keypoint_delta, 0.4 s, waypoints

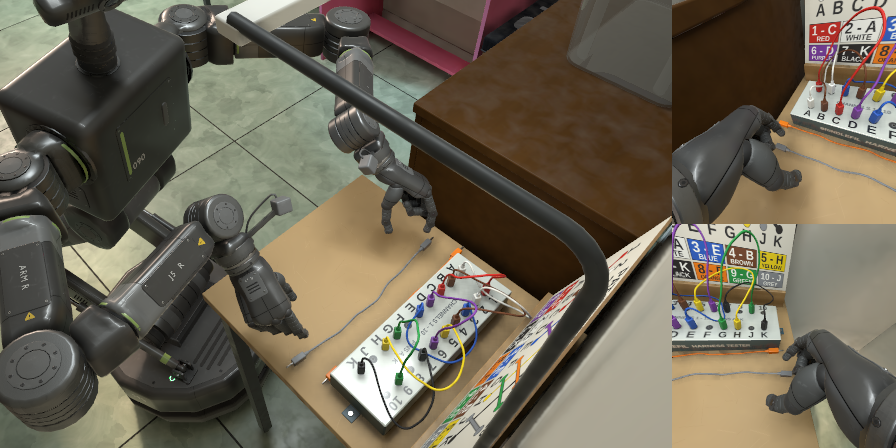R -66 808 441, 37 92 15, 32 3 -95, 38, tips 15 9 125, 15 82 125, 6 43 75, -10 40 66, -21 39 59. L 139 815 634, 1 93 -37, -100 1 -2, 38, tips 15 -10 124, 15 -83 125, 7 -44 74, -10 -40 66, -22 -39 59. Base. Camera 900, 0 79 62, 100 0 0

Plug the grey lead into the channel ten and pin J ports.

R524482492452517459448514505t500515500i500484500m500500499r500500500l500500500 L501498471536518568491513556t500485500i500518500m500500500r500500500l500500500 B500500500
